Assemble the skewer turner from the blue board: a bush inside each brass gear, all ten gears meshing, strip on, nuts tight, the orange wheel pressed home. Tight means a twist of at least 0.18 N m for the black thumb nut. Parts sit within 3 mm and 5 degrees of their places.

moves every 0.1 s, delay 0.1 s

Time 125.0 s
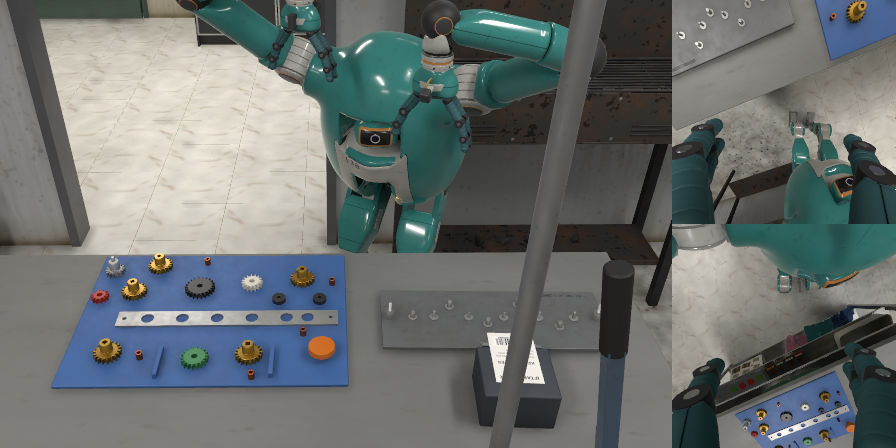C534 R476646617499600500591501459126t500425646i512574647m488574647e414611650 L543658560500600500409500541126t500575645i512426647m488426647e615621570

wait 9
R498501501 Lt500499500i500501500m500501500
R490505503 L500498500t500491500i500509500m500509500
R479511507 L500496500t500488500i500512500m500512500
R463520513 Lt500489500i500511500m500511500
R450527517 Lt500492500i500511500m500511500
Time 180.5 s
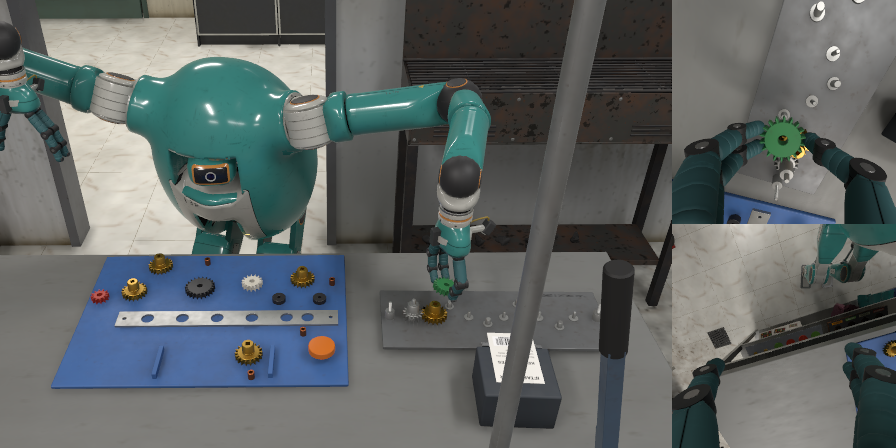C534 R334672572499600500597501476126t500425646i512574647m488574647e292640627 L551707501500600499531500405041t500529645i512471647m488471647e559647576

L501512500
L499504500
hold
hold
hold
hold
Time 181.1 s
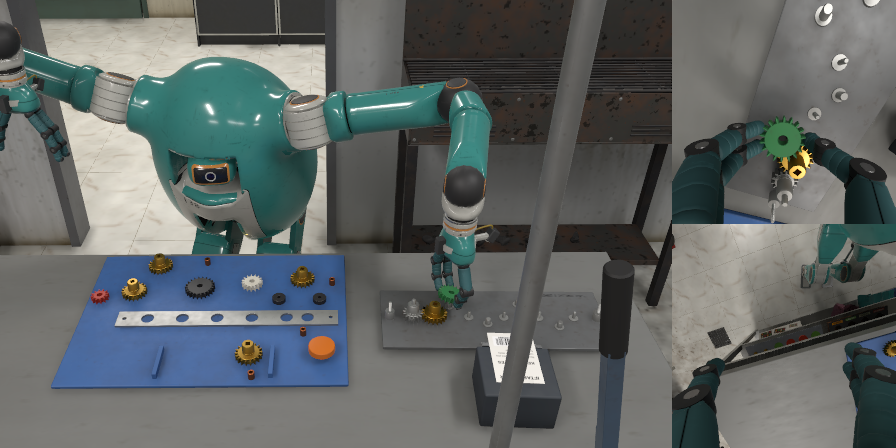C534 R334672572499600500597501476126t500425646i512574647m488574647e292640627 L552710501500600499531499405041t500529645i512471647m488471647e559647576

hold
L499501500501501498500
L499504499502502493500
L499505499503503490500
L499505499502502493500
L499506500
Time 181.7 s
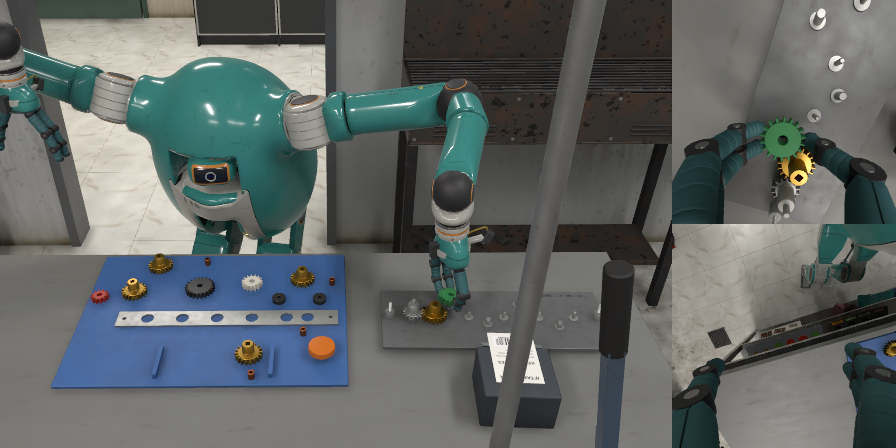C534 R334672572499600500597501476126t500425646i512574647m488574647e292640627 L551712501511599503528499404041t500529645i512471647m488471647e558646573

L500506501
L500506500
L500506500
L500506500
L500505500
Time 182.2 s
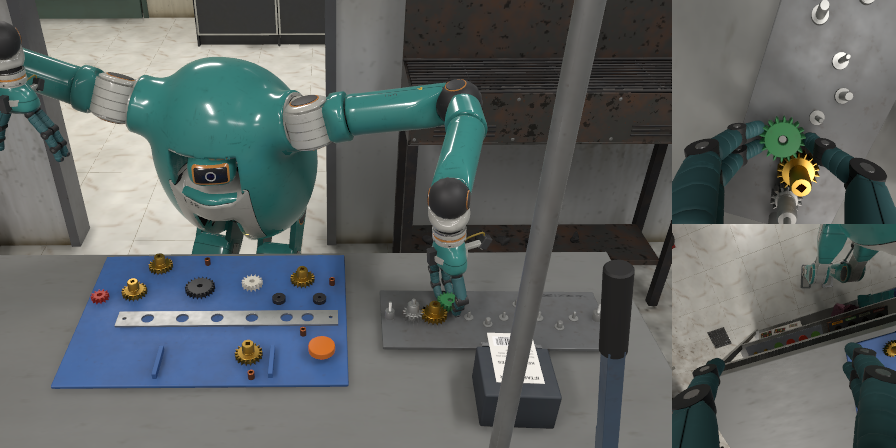C534 R334672572499600500597501476126t500425646i512574647m488574647e292640627 L552715501511599502528499404041t500529645i512471647m488471647e558646573

L500500500
hold
hold
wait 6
L500502500
L500505500
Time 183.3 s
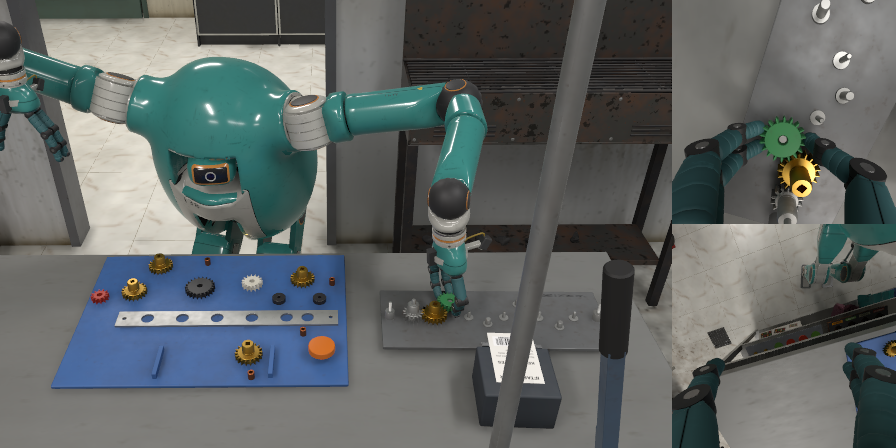C534 R334672572499600500597501476126t500425646i512574647m488574647e292640627 L551715501511599503528499404041t500529645i512471647m488471647e558646573

L500507500
L500500500
hold
hold
hold
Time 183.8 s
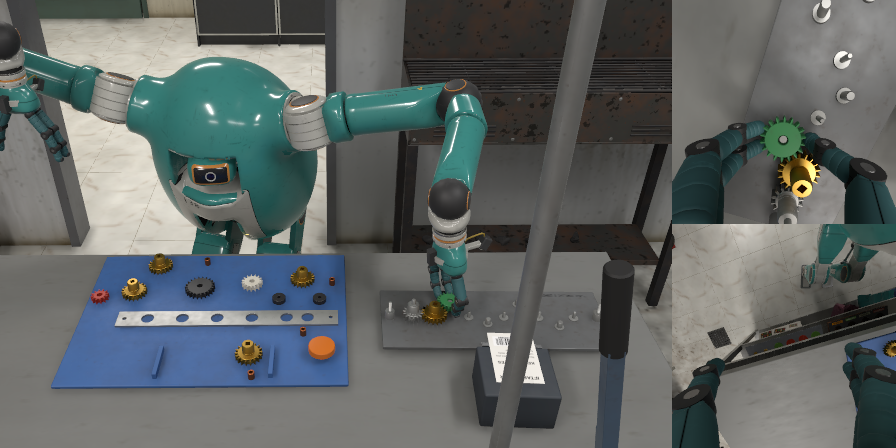C534 R334672572499600500597501476126t500425646i512574647m488574647e292640627 L551715501511599503528500404041t500529645i512471647m488471647e558646573

hold
hold
L501497499
L501493499
L500491500
L500491500
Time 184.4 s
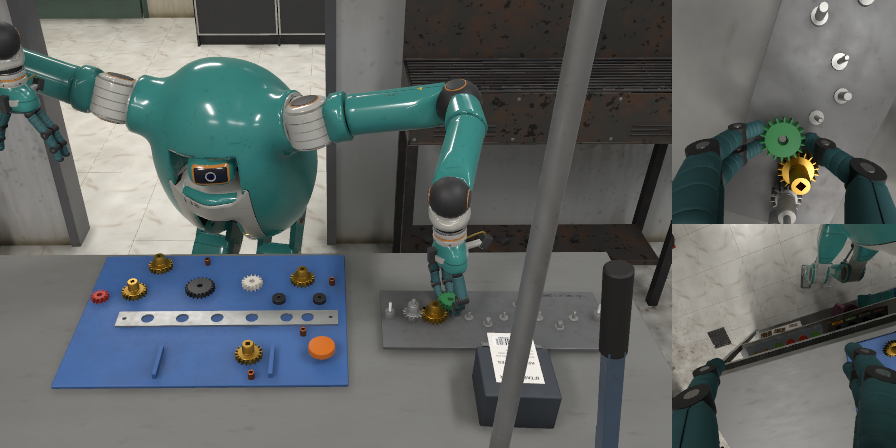C534 R334672572499600500597501476126t500425646i512574647m488574647e292640627 L552713501511599503528499404041t500529645i512471647m488471647e558646573

Lt500491498m500507498
hold
L500500500
hold
hold
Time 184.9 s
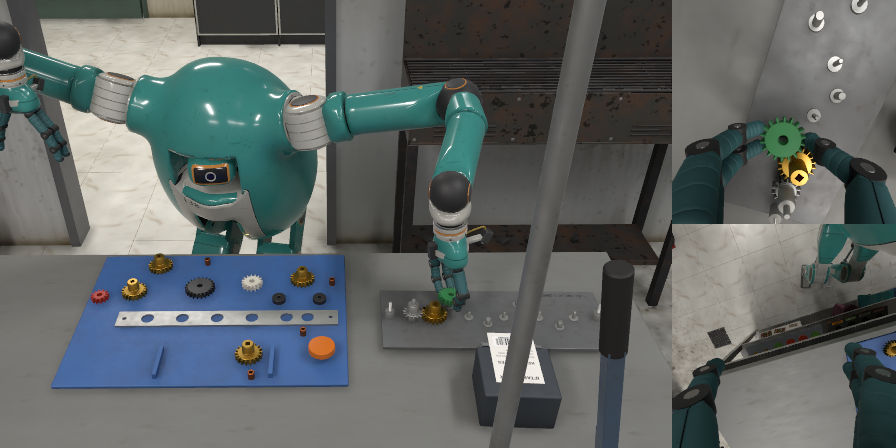C534 R334672572499600500597501476126t500425646i512574647m488574647e292640627 L552712501511599503528499404041t500529645i512471647m488471646e558646573

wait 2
L500501501497500501500
L500502503491500502500
L500503504490500502500
L500504503494500501500
L499504500
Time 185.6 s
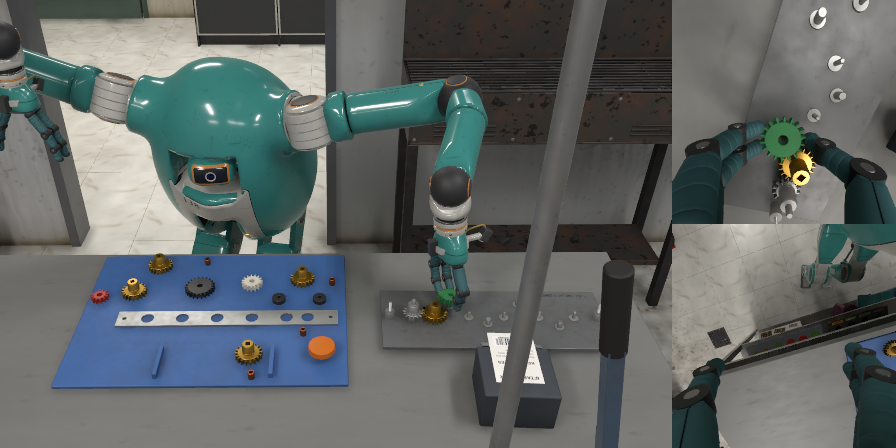C534 R334672572499600500597501476126t500425646i512574647m488574647e292640627 L552713502509599492528490405041t500529645i512471647m488471646e560646581

L499502497
L499502497503500499500
L500503498508500498500
L500504498509500498500
L500504499507500499500
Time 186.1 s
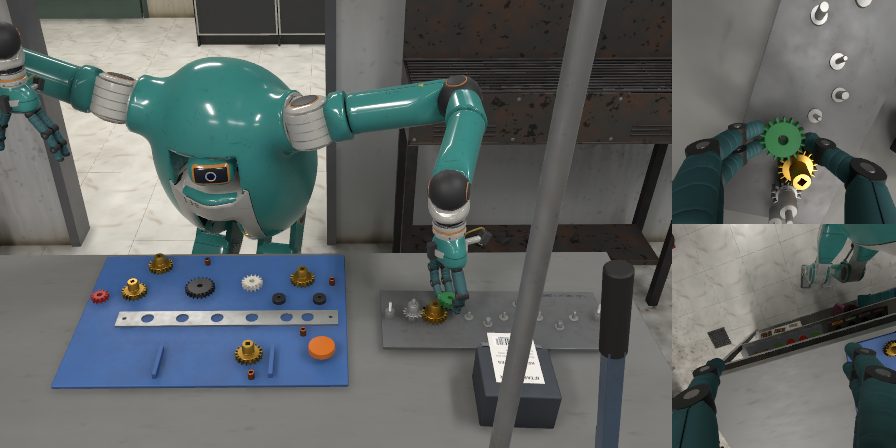C534 R334672572499600500597501476126t500425646i512574647m488574647e292640627 L552714501511599499528496404041t500529645i512471647m488471646e559646575

L500504500
L500505500
L500506500
L500500500
hold
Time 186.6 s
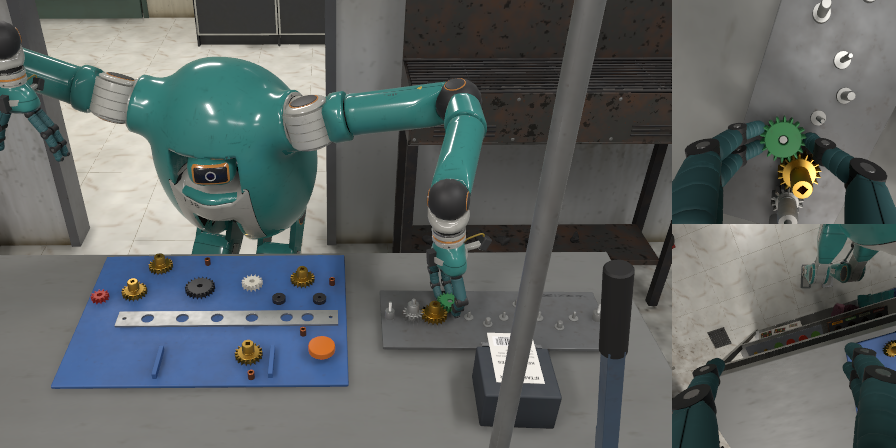C534 R334672573499600500597501476126t500425646i512574647m488574647e292640627 L551716501511599503528500404041t500530645i512472647m488471645e558646573

hold
hold
hold
hold
hold
L500500500500500499500
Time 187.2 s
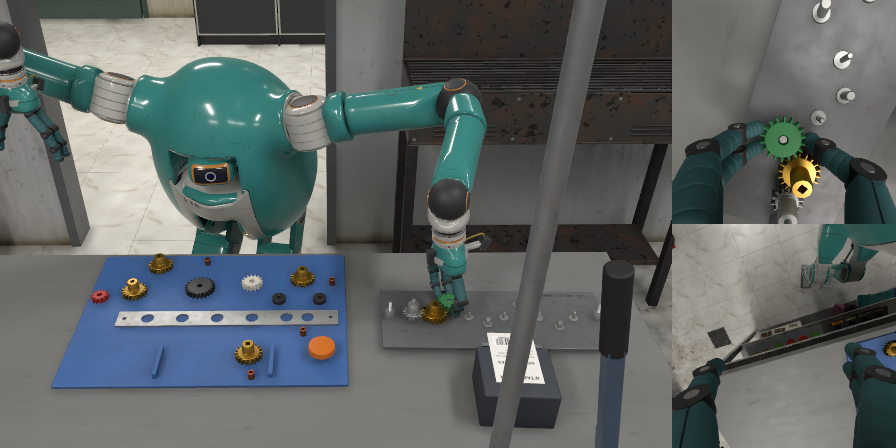C534 R334672572499600500597501476126t500425646i512574647m488574647e292640627 L551715501511599503528500404041t500529645i512471647m488471646e558646573

hold
L500502500
L500505500
L500507500
L500500500
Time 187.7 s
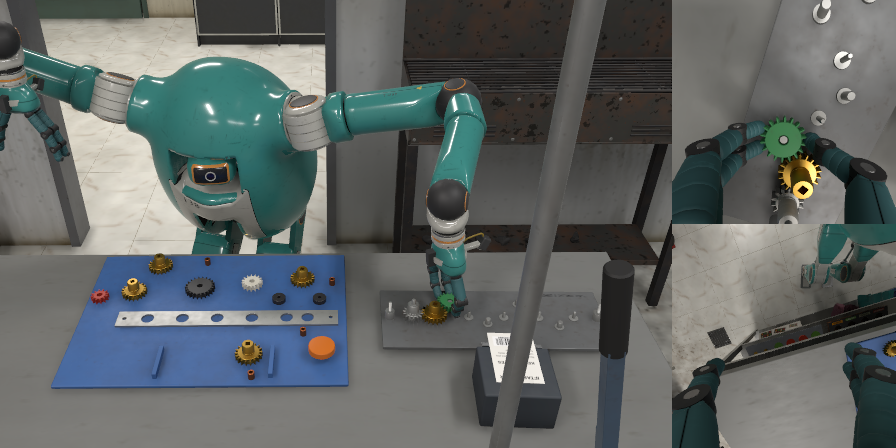C534 R334672573499600500597501476126t500425646i512574647m488574647e292640627 L551716501512599503528500404041t500530645i512472647m488471645e558646572

hold
hold
hold
hold
hold
L500497500
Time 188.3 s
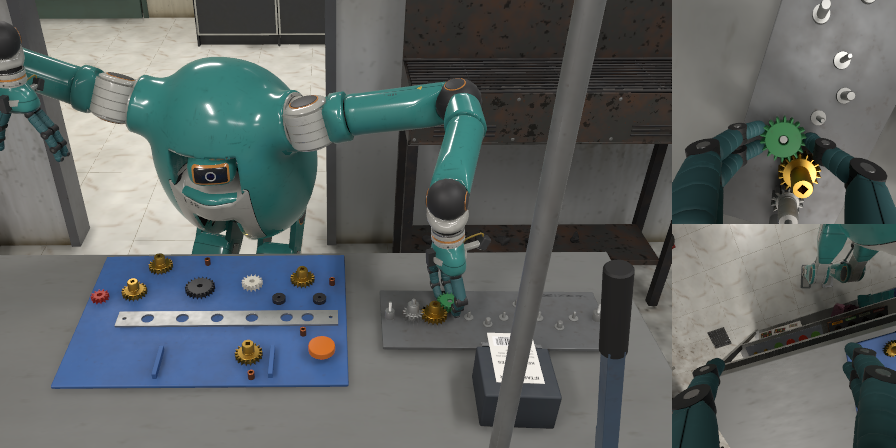C534 R334672572499600500597501476126t500425646i512574647m488574647e292640627 L551716501512599503528500404041t500530645i512472647m488471646e558646573

L500493500
L500490500
L500491499
L500494499
hold
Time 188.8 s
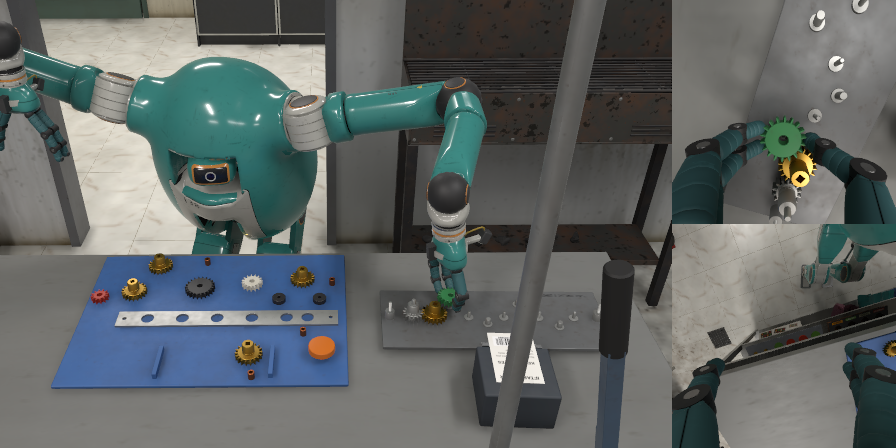C534 R334672572499600500597501476126t500425646i512574647m488574647e292640627 L551712501512599503528499404041t500530645i512472647m488471646e558645573

hold
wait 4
L502501500500495504500
L504503501500487511500
L504504501500484512500
L503504500500490507500
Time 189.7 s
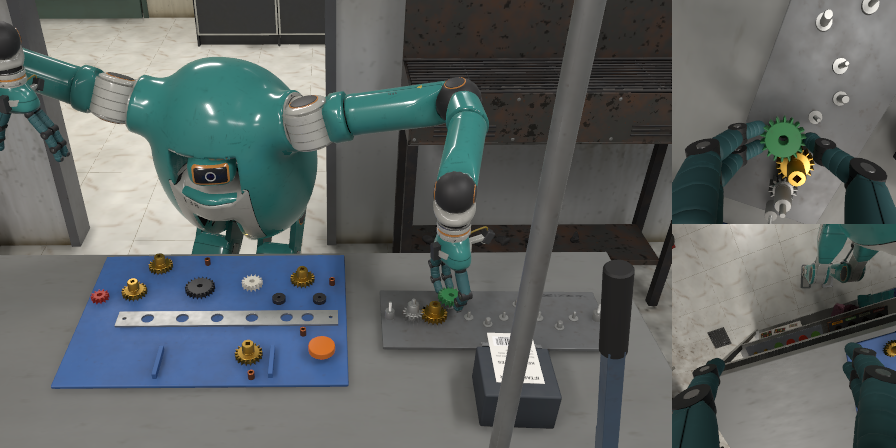C534 R334672572499600500597501476126t500425646i512574647m488574647e292640627 L552712501502600504540503408041t500530645i512472647m488471646e558645574

L500504500
L497502500
L497502500500501497500
L498503500500501493500
L498504500501500491500
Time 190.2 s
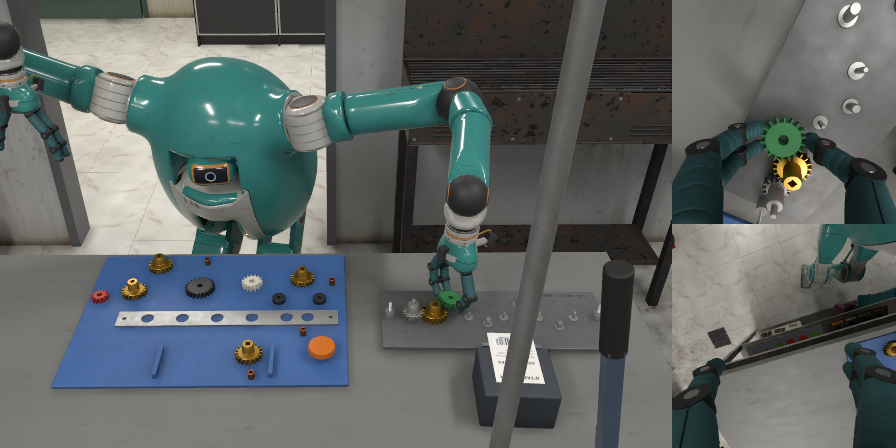C534 R334672572499600500597501476126t500425646i512574647m488574647e292640627 L552714501501600504544503410041t500530645i512472647m488471646e558645573

L499504500501500493500
L499504500501500496500
L499505500
L500507500
L500500500
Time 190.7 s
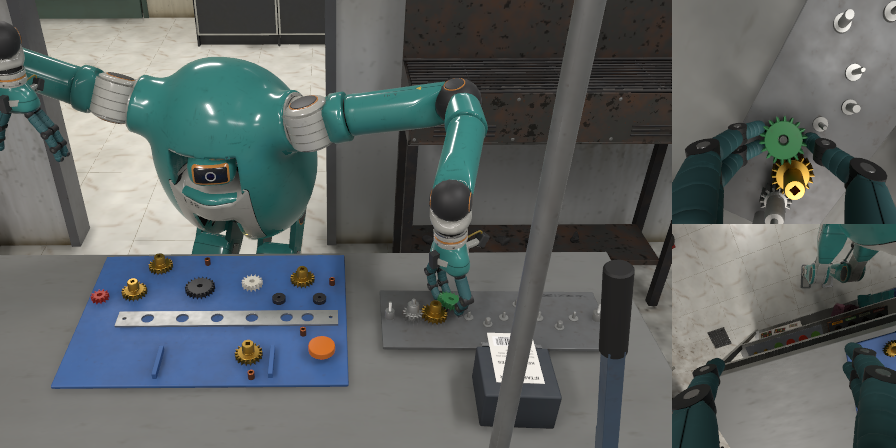C534 R334672572499600500597501476126t500425646i512574647m488574647e292640627 L551716501510599505544500410040t500530645i512472647m488472646e558645572

hold
hold
Li500508498m500502500
hold
hold
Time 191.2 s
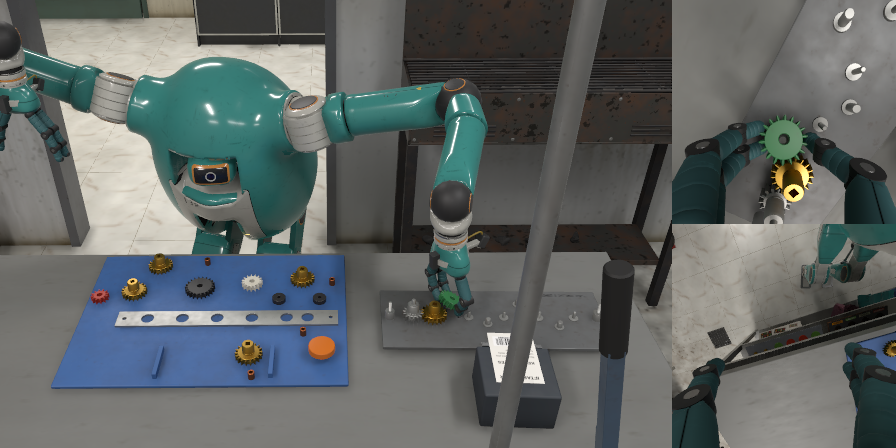C534 R334672572499600500597501476126t500425646i512574647m488574647e292640627 L552716501510599505544500410039t500529645i512472647m488475646e558645572

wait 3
L500502501
L500504501
L500506501
L500500500
hold
hold
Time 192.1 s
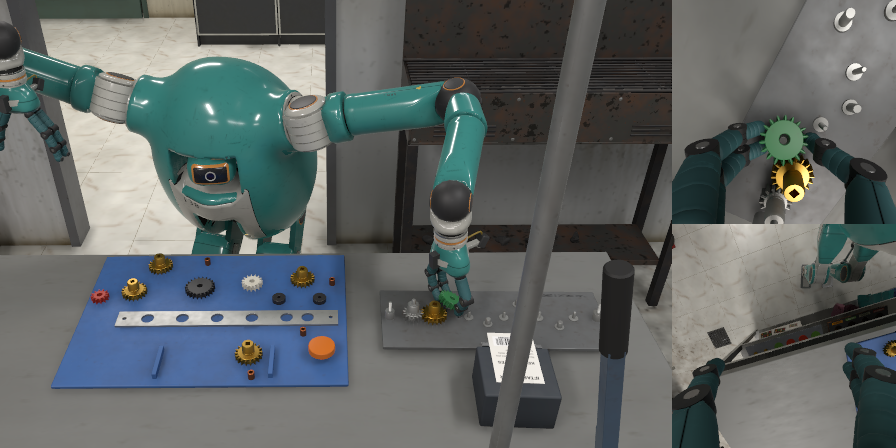C534 R334672572499600500597501476126t500425646i512574647m488574647e292640627 L552716501510599505544500410039t500529645i512472647m488475646e558645572

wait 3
Lt500492498i500507498m500501500
Lt500497499i500503499m500501500
Lt500501500i500499500m500499500
Lt500502500i500498500m500498500
Lt500503500i500497500m500496500
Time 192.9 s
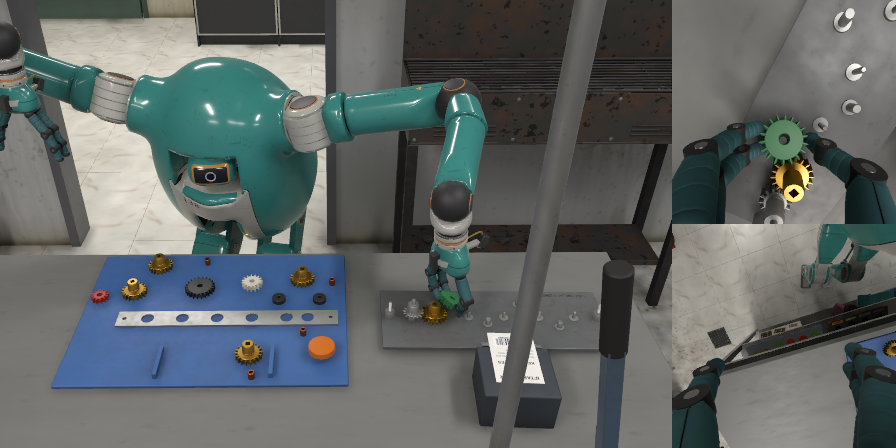C534 R334672572499600500597501476126t500425646i512574647m488574647e292640627 L552716501510599505544500410041t500531645i512470646m488475645e558645572

Lt500503500i500497500m500495500
hold
Lm500497500
Lm500498500
L500494500
L500486500m500498501
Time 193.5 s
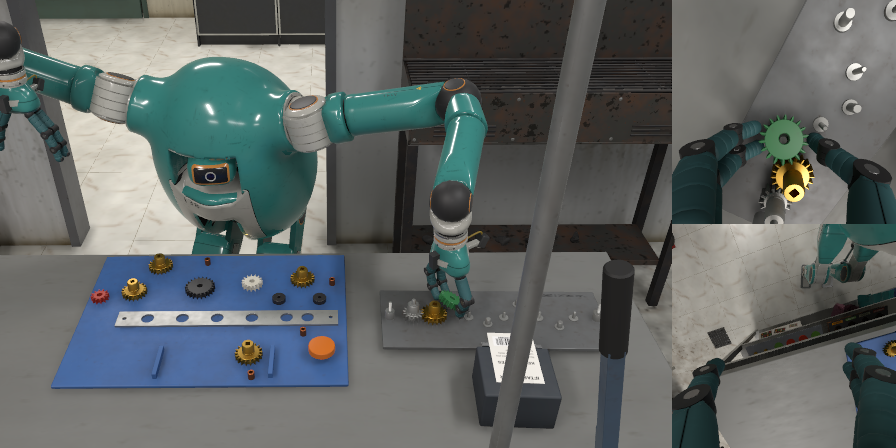C534 R334672572499600500597501476126t500425646i512574647m488574647e292640627 L552716501510599505544500410047t500534645i512467646m488470645e558645572

L500482500m500498501
L500482500m500498501
L501488500
hold
L500500500m500499500
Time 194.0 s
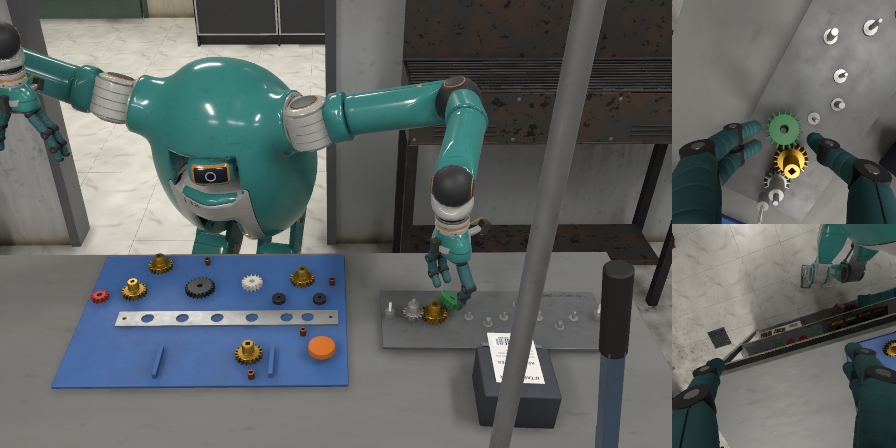C534 R334672572499600500597501476126t500425646i512574647m488574647e292640627 L552708501510599505544500410049t500534645i512467646m488468646e558645573

hold
Lt500498500i500502500m500502500
L500494500t500489500i500511500m500511500
L499486500t500488500i500512500m500512500
L484481500500503500500t500488500i500512500m500512500
L465481501500508500500t500498500i500501500m500502500
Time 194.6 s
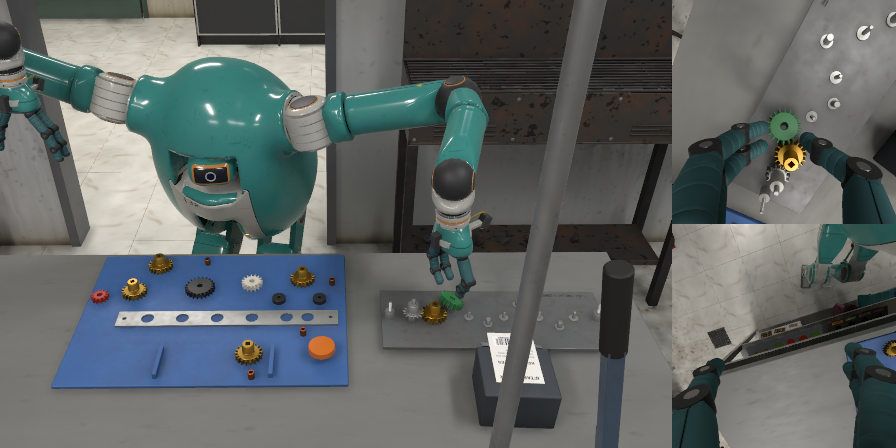C534 R334672572499600500597501476126t500425646i512574647m488574647e292640627 L549703502509599505543500410027t500523646i512478646m488478647e558644573

L449487501500513501500t500495498i500504499m500504499
L440495502500517501500t500499500i500501500m500501500
L437499504500521502500t500496499i500503499m500503499
L437500505500523502500t500494499i500504499m500504499
L438500508500524502500t500500501i500501501m500501501
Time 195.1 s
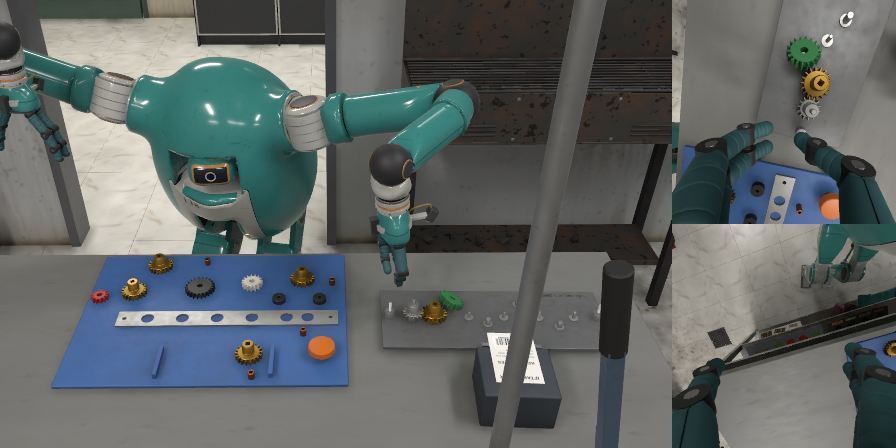C534 R334672572499600500597501476126t500425646i512574647m488574647e292640627 L518699503509600501511500401019t500518644i512481646m488482646e555644564

L439500510500524503500t500501500i500500501m500500501
L439500513500524503500t500498500i500502500m500502500
L440500515501523502500t500500501i500501500m500501500e483497469
L440499517501524502500t500497499i500503499m500503499e478493467
L440499518501524502500t500502500i500500501m500500501
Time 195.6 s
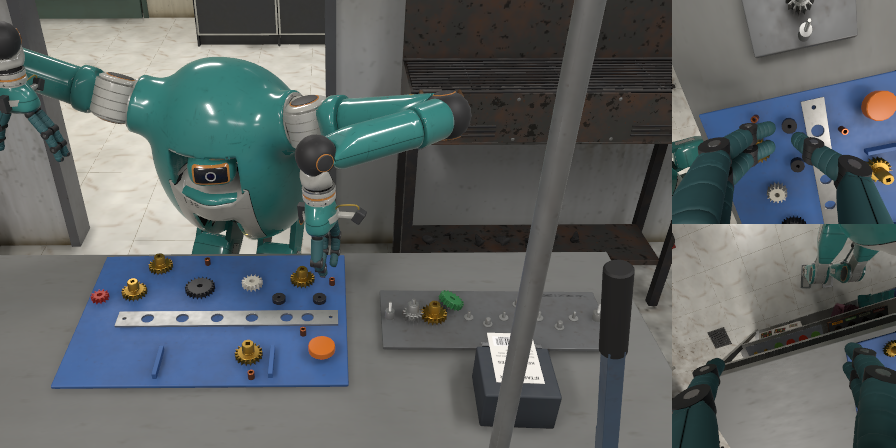C534 R334672572499600500597501476126t500425646i512574647m488574647e292640627 L484699510506600498466500406016t500517645i512483646m488483646e546642548

L441500521501524502500t500501500
L443500523501524502500t500502501m500499500
L444500526502523503500
L445500528502523502500e459492468
L446500530501522502500i500500499
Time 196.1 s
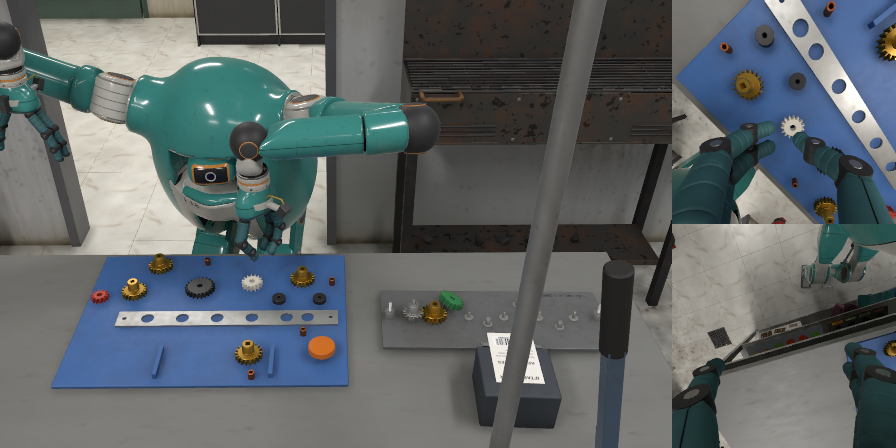C534 R334672572499600500597501476126t500425646i512574647m488574647e292640627 L453699523502600499429500430018t500518645i512483647m488483646e527639529

L447500531501521501500
L451503529501516501500
L454506527501512501500e447497481
L470511518501507501500e464500489
L487516508
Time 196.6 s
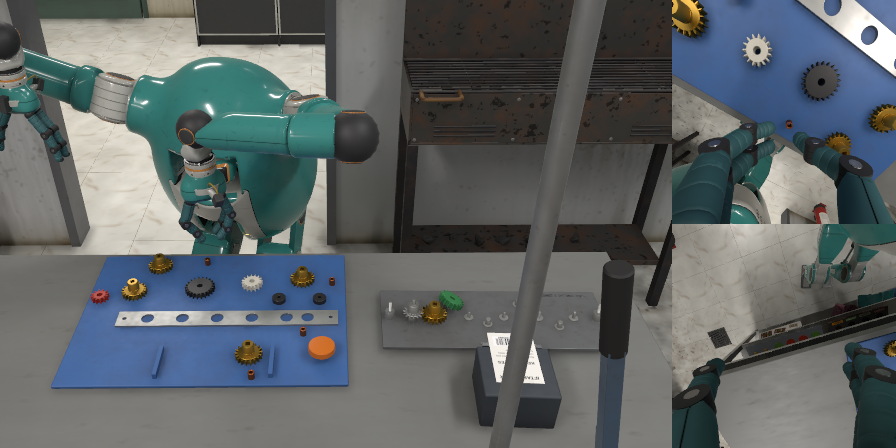C534 R334672572499600500597501476126t500425646i512574647m488574647e292640627 L428702537501600500412501452018t500518645i512483646m488483646e500637517

L497512502
L501505500
hold
L500500500
hold
hold
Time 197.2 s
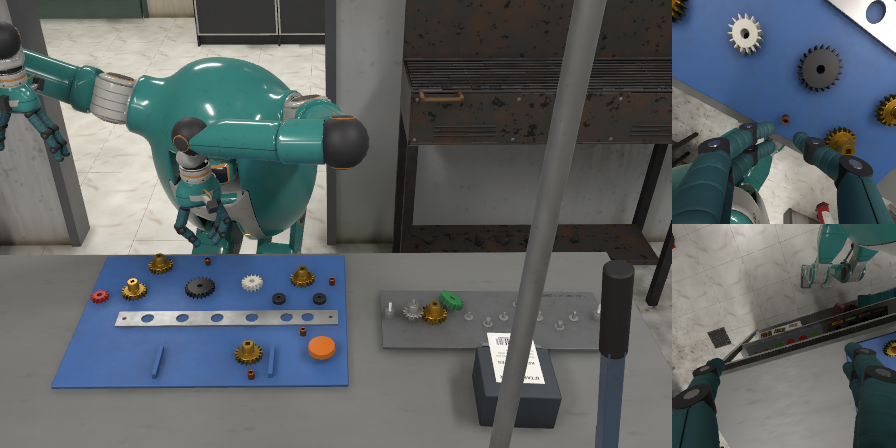C534 R334672572499600500597501476126t500425646i512574647m488574647e292640627 L427705538500600500412500452018t500518645i512483646m488483646e499639516

L501492499t500503500i500497500m500497500
L505485497500499500500t500511500i500489500m500488500
L521486488501496501500t500518500i500482500m500482500
L539490478502493502500
L550495472503489503500
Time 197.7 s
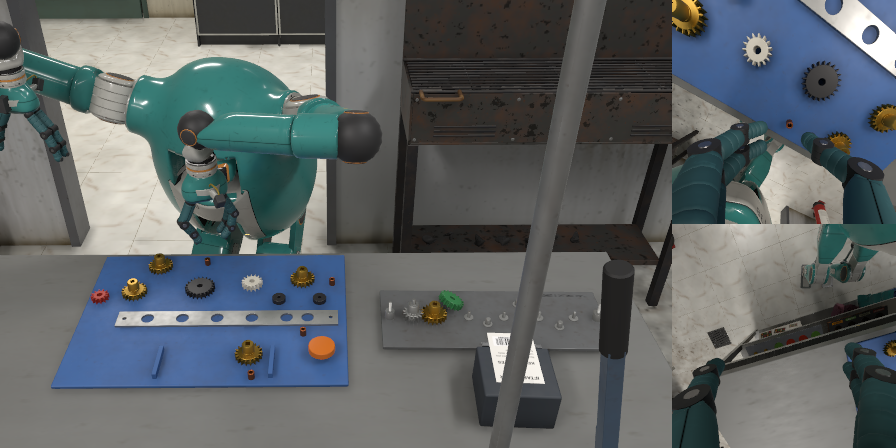C534 R334672572499600500597501476126t500425646i512574647m488574647e292640627 L436700532498600502415499447047t500533646i512468646m488468646e512638521

L554499471504485503500e563508533
L556500470505482504500e561506541
L556500472505480504500
L558501474505479505500
L559501476504480505500
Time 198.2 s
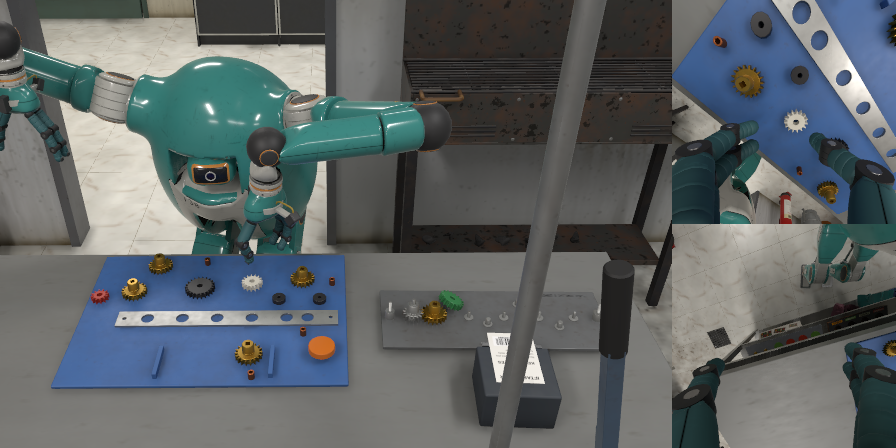C534 R334672572499600500597501476126t500425646i512574647m488574647e292640627 L467699517488599508437499422055t500537646i512464646m488465646e542643542

L560500478503480505500
L560500480502480506500
L561500483502480506500
L562501485502480506500
L563501487502479506500e512502536
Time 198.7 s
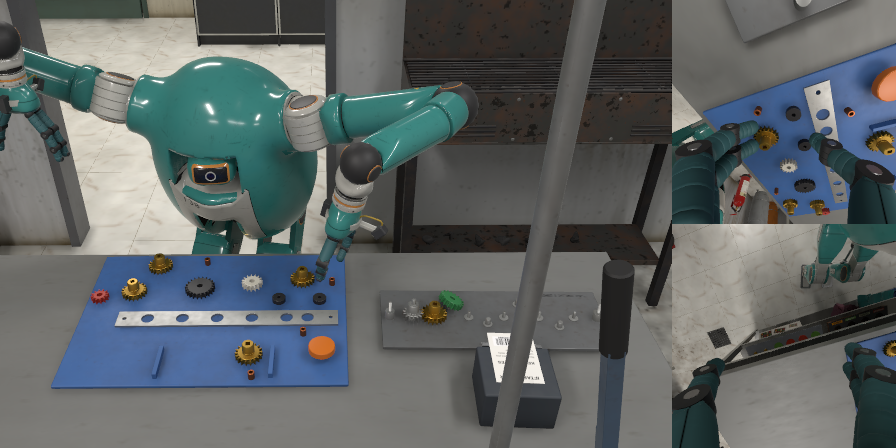C534 R334672572499600500597501476126t500425646i512574647m488574647e292640627 L500700507474596506471498404055t500537646i512464646m488465646e556643567

L563501489501480506500
L563500492500480506500
L564501495500480506500
L565501497500481506500e503501521
L564501498499483505500e503504514
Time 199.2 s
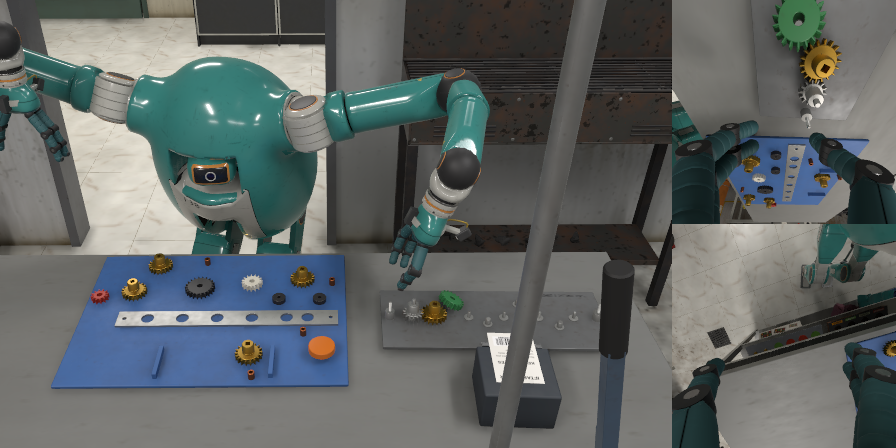C534 R334672572499600500597501476126t500425646i512574647m488574647e292640627 L535700504461592495508498400055t500537646i512464646m488465646e559644582

L560502499499487503500
L553505499499491502500
L535511500500495501500
L516513500
L505509500
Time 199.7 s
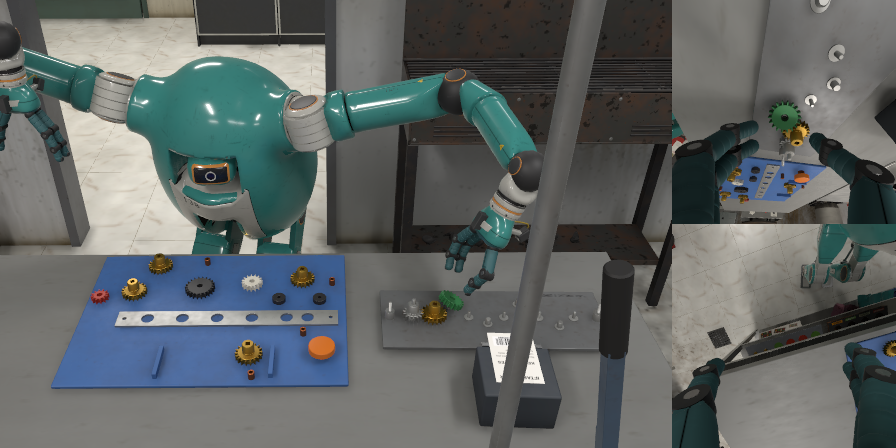C534 R334672572499600500597501476126t500425646i512574647m488574647e292640627 L557703503458590488523498403055t500537646i512464646m488465646e559644582

hold
hold
L499500500
hold
hold
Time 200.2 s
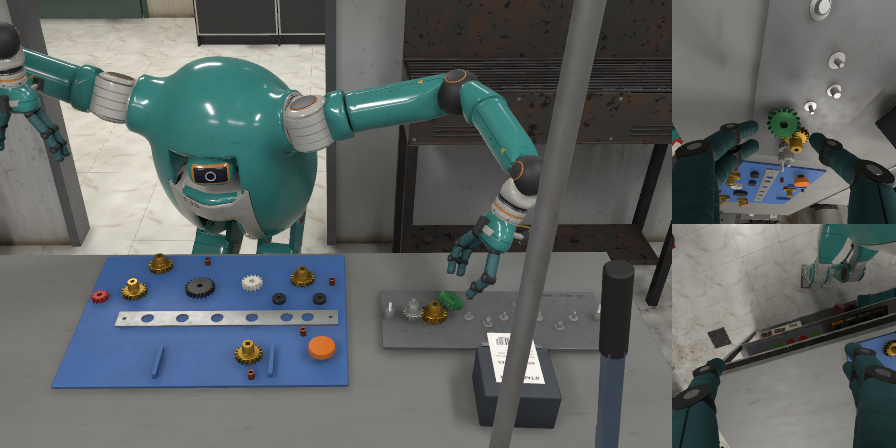C534 R334672572499600500597501476126t500425646i512574647m488574647e292640627 L557704503459590488523498403055t500537646i512464646m488465646e559644582

hold
L498505499
L495510499
L493514498
L493515498
L493514498
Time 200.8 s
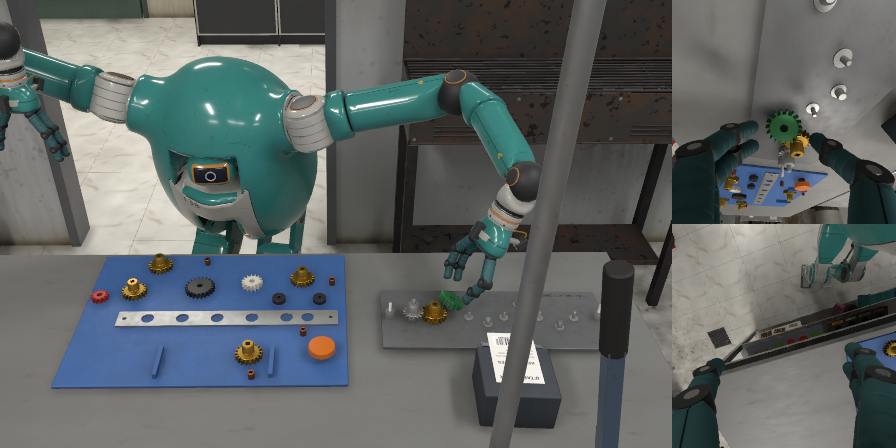C534 R334672572499600500597501476126t500425646i512574647m488574647e292640627 L555709503459590488522498403055t500537646i512464646m488465646e559645581

L494512499
L496508499
L498505499
hold
hold
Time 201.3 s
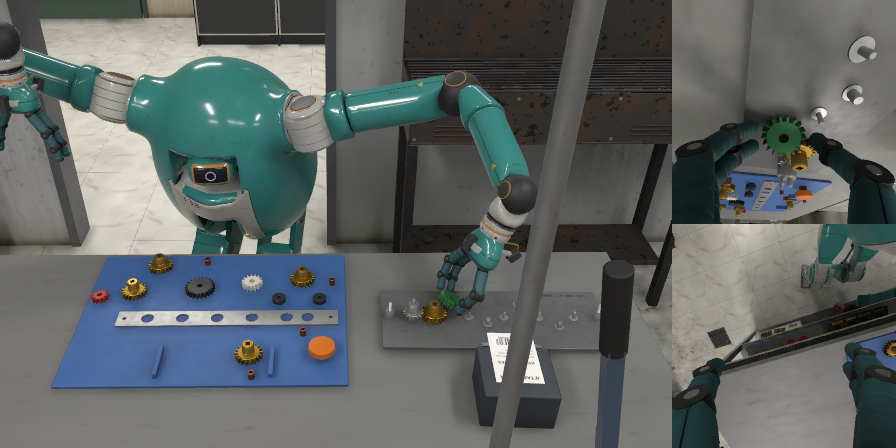C534 R334672572499600500597501476126t500425646i512574647m488574647e292640627 L553714502459590488522498403055t500537646i512464646m488465646e559645580

hold
Lt500495500i500505500m500505500
hold
Lt500495500
Lt500495500i500505500m500505500
Lt500495500i500505500m500505500
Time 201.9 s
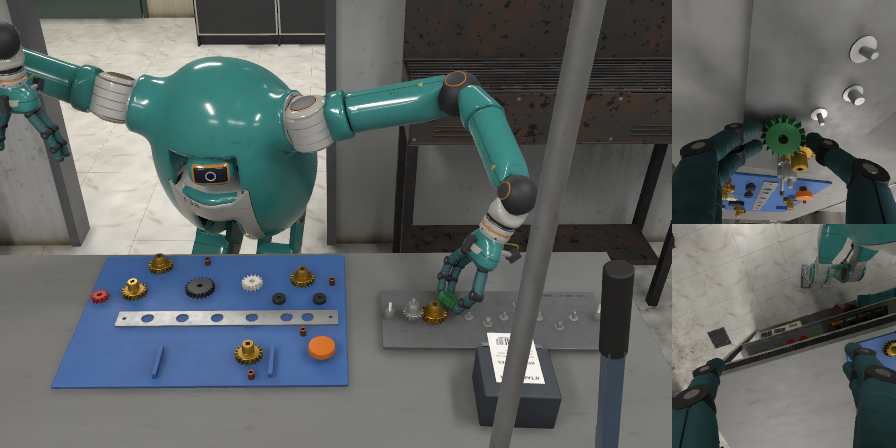C534 R334672572499600500597501476126t500425646i512574647m488574647e292640627 L553714502459590488522498403045t500532646i512469646m488469646e559645580

Lt500499500i500500501m500500501
Lt500496499i500502500m500502500
Lt500493498i500504499m500504499
Lt500491497i500506498m500507498
Lt500492498
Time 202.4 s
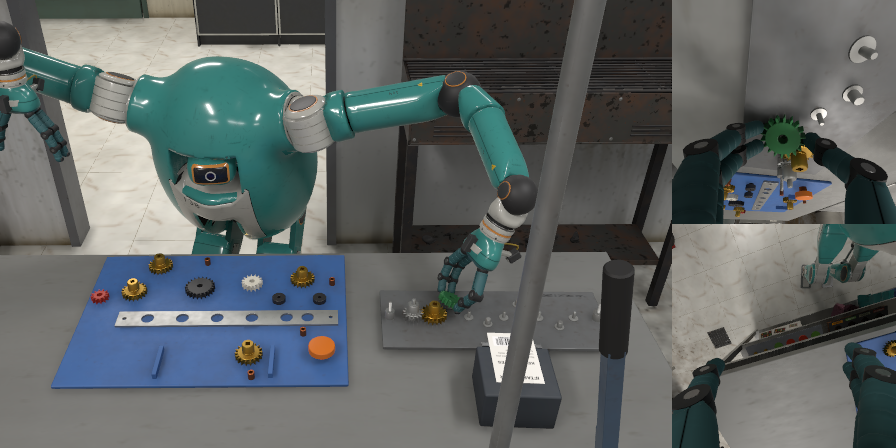C534 R334672572499600500597501476126t500425646i512574647m488574647e292640627 L553714502459590488522498403042t500529645i512471646m488471647e559645580

Lt500491498i500507498m500508498
Li500507499
hold
Li500506499
hold
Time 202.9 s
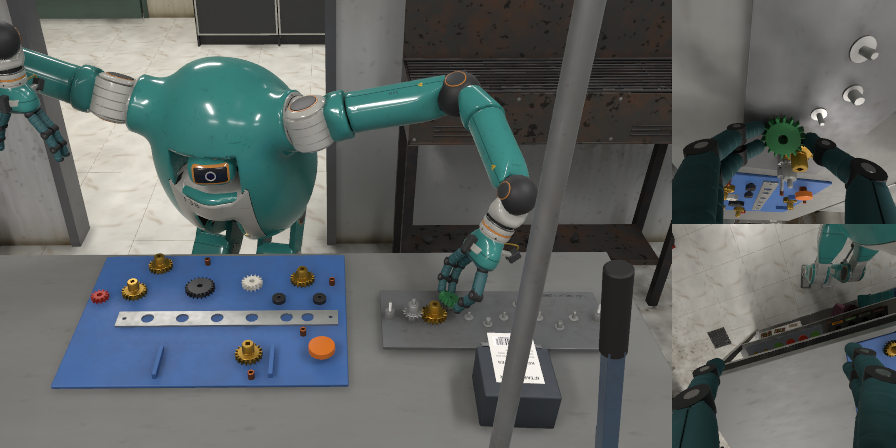C534 R334672572499600500597501476126t500425646i512574647m488574647e292640627 L553714502459590488522498403041t500529645i512471646m488471646e559645580

L500499500500500499500
L499497499501500496500
L498496499502500493500
L497495499503500488500
L497495499504500485500e499499498
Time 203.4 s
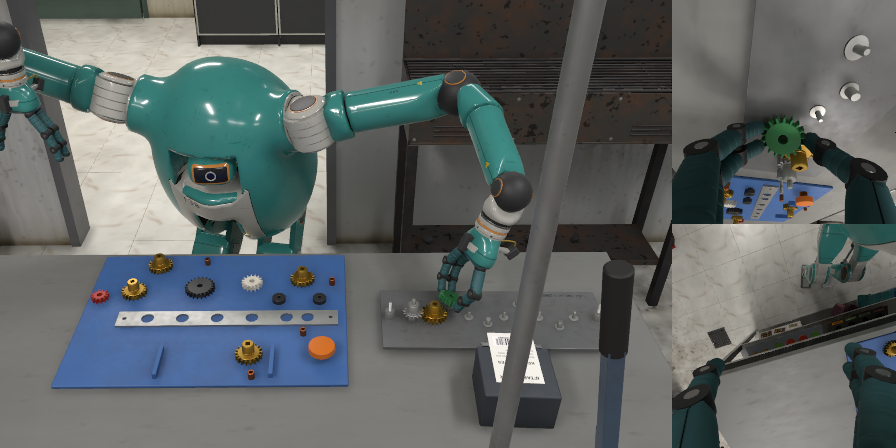C534 R334672572499600500597501476126t500425646i512574647m488574647e292640627 L553712502469595491522498403041t500529645i512471646m488471646e559643580

L496495499505500484500e499500495
L496496498505500484500
L497498498505500484500
L498500499504500487500
L498499499502500492500
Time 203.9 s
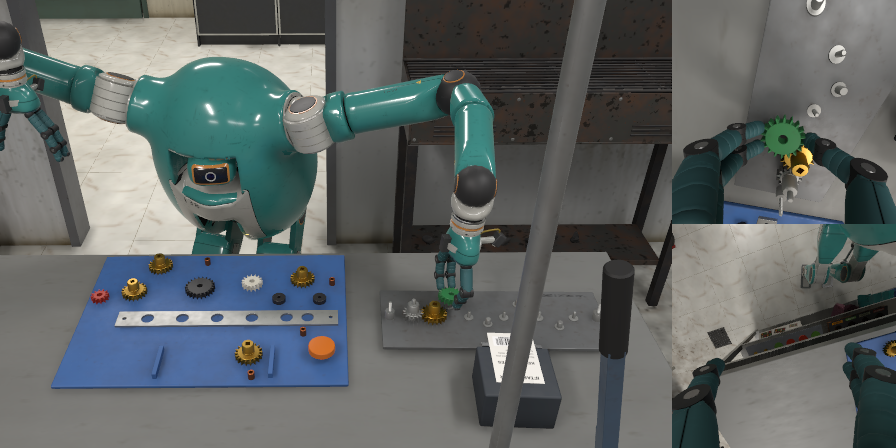C534 R334672572499600500597501476126t500425646i512574647m488574647e292640627 L552711501497600499522500403041t500529645i512471646m488471646e558643576

hold
hold
hold
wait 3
L500501500502499500500
L500503500504495501500
